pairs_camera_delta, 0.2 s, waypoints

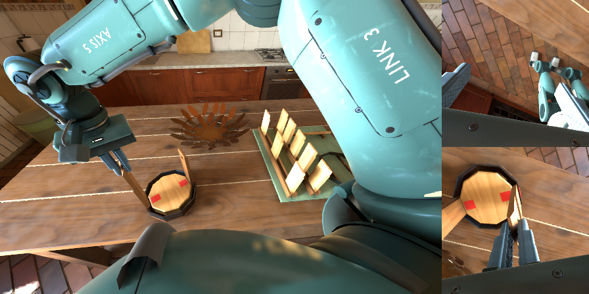R -235 50 352, 0 71 70, -81 41 -42, 9. L -513 54 131, 0 71 70, 93 -25 26, 110. Base. Head -21 45. Camera 509, 0 -71 -70

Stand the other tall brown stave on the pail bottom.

R: position x=+1 y=+8 z=+7 grip=-9 | L: position x=+0 y=+0 z=+0 | base forward=+0 left=+0 turn_left=+0.0 | head pan=+0.1 tilt=+0.0
